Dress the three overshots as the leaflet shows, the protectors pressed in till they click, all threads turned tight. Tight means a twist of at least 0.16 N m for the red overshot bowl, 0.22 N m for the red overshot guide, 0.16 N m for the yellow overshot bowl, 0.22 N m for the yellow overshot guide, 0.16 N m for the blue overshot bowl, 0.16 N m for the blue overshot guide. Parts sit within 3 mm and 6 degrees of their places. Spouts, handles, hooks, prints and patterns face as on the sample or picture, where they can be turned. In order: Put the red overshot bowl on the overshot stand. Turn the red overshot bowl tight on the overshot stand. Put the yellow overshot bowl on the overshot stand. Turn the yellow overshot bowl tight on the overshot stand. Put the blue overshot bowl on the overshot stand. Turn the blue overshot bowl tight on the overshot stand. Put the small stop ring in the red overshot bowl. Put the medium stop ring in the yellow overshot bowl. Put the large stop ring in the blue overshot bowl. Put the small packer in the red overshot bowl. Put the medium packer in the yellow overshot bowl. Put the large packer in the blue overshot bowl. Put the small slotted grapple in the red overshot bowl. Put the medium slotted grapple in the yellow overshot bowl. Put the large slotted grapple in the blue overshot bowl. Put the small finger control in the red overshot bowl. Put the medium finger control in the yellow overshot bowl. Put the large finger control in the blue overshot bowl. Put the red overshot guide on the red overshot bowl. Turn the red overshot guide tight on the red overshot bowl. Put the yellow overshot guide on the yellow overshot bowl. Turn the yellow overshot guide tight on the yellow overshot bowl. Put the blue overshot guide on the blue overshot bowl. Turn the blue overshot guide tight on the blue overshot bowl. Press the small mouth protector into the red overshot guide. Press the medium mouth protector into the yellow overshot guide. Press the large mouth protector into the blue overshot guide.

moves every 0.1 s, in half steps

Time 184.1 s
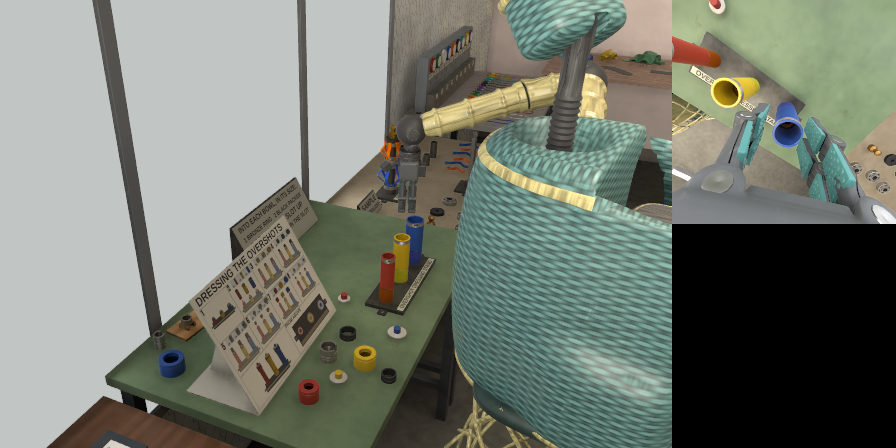C528 R550709669500600500508500600049e667616664

R404474455500494498500
R402476454500494500500
R402474456500492502500e394458512
R406476457500492500500e400466509
R406478457498494500500e399468505
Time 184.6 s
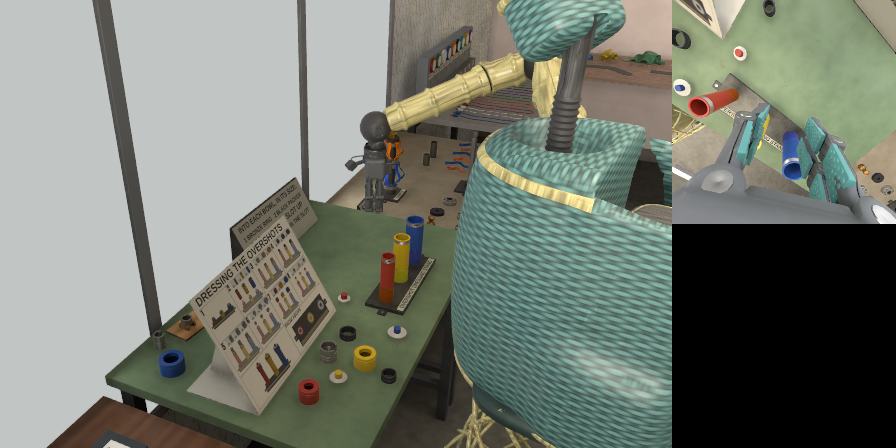C528 R524703657501600500502500600049e639602669

R404478457500494502500e398468499
R404476455500492502500e401470494
R406474457500492502500e405476492
R407476459500494502500e404478488
R405476461500494500500e406482485
